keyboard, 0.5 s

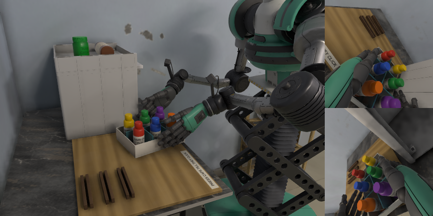R 3 345 848, 14 23 -96, -90 44 -2, 28, tips 55 104 75, 26 141 101, 4 153 102, -18 145 97, -40 123 85. L 18 347 790, -82 24 52, 39 -44 81, 30, tips 56 -104 75, 26 -143 97, 5 -153 102, -17 -145 97, -40 -123 86. Base. Camera 1146, 0 37 93, 100 -1 0

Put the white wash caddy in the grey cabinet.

R> a16 f3 s14 L> a7 f3 w1 x1
